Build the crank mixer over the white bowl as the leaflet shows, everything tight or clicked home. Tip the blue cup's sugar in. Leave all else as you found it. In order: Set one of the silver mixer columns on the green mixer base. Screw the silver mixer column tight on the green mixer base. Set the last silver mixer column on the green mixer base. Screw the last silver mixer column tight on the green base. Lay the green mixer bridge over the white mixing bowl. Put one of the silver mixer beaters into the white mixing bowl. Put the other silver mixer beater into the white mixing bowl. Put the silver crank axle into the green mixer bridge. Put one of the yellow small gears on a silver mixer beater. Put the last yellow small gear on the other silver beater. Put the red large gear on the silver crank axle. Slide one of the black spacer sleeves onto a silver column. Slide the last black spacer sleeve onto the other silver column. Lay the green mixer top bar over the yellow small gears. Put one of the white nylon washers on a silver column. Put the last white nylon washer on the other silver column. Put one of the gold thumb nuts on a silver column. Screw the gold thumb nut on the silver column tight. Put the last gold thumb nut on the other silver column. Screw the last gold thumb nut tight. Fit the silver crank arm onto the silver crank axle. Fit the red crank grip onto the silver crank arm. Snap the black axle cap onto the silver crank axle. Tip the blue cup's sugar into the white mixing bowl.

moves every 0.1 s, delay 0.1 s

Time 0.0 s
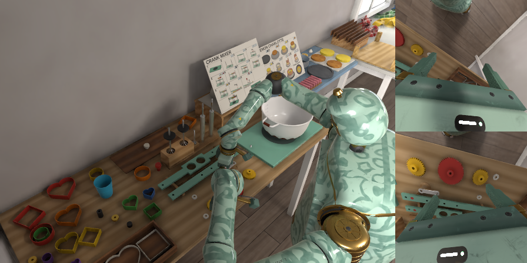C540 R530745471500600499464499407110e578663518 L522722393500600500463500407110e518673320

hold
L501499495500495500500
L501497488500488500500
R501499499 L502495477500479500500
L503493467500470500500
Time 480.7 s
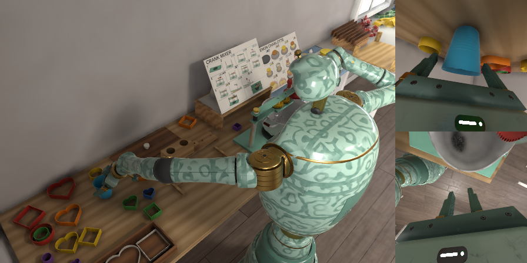C540 R651709555499600500529500596031e712677524 L393763471430571508489500401104e476688423

R527498489499517499500e511496465 L501467499499499500500
R517499493499511499500 L505475497499496499500
R508499497500505500500 L517479487500485496500
L530477477501474492500
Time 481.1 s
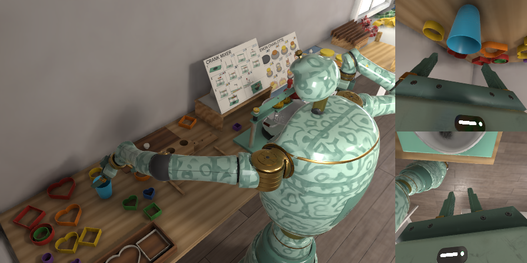C540 R663708550500600500553500585031e717678509 L394749470430571506492500400104e474678417

R501500500 L541478470502467490500
L546481467502463489500
L547482467503461489500
L548482468505461490500
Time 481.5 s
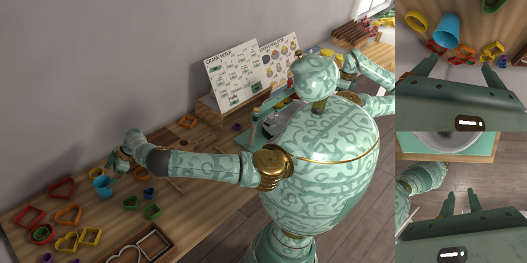C540 R664708550500600500554500584031e717678508 L410739458444580479537501407104e474667412

L549481469507461490500
L549481470508461491500
L549480472509461493500
L548480473510461494500
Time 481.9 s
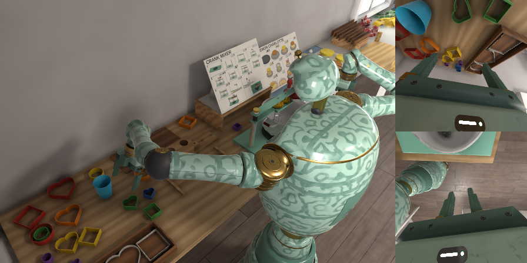C540 R664708550500600500554500584031e717678508 L432731445474590464582501443104e475661402

L548481474510461495500
L547481474510462497500
L546480475511462499500
L546480475511462501500
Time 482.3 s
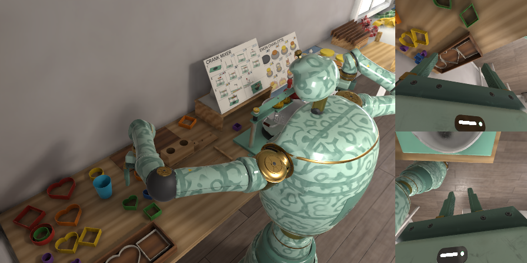C540 R664708550500600500554500584031e717678508 L453722434498596472600501497104e480662382

L545480475511461502500
L544480476510461503500
L540481477508464504500
L535484480507468505500
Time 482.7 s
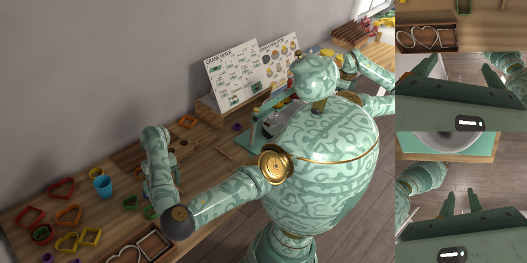C540 R664708550500600500554500584031e717678508 L473714423505599491585501552104e491673361

L526488485505476504500
L516492490503485502500
L508496495501493500500
hold
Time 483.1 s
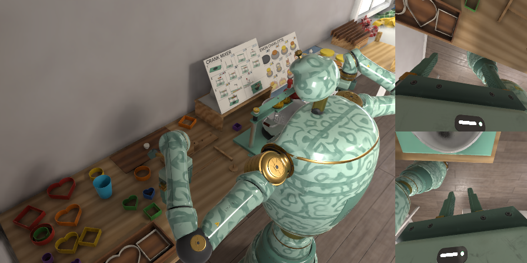C540 R664708550500600500554500584031e717678508 L484708417499600501561500579104e500681352

hold
hold
hold
hold
L499500500
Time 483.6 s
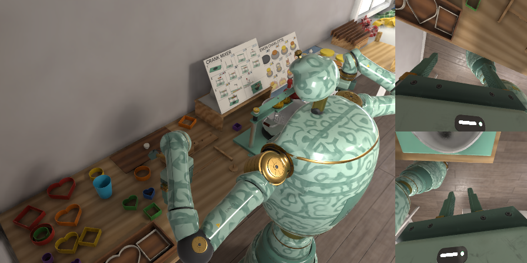C540 R664708550500600500554500584031e717678508 L485708416500600500560500580104e500682351

L499499499
hold
hold
L500500500
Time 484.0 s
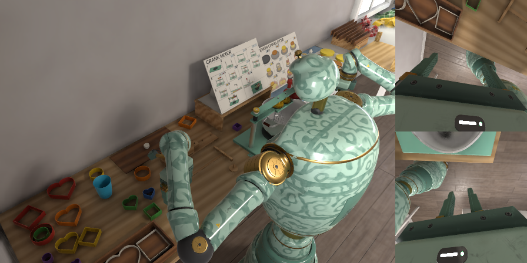C540 R664708550500600500554500584031e717678508 L485708416500600500560500580104e500682351

hold
hold
hold
hold
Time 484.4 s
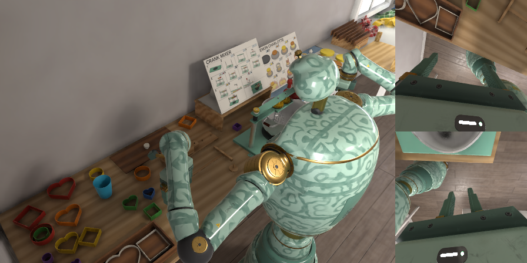C540 R664708550500600500554500584031e717678508 L485708416500600500560500580104e500682351

hold
hold
hold
hold
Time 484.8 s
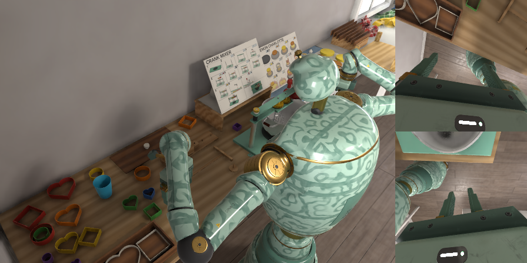C540 R664708550500600500554500584031e717678508 L485708416500600500560500580104e500682351

done
